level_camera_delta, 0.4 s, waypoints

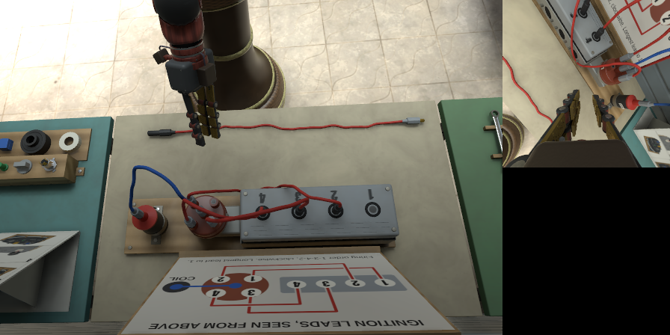R -151 707 340, 3 86 -51, -49 -43 -75, 27. Camera 882, -6 94 34, 100 7 0

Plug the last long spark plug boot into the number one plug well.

R417552548536469520500
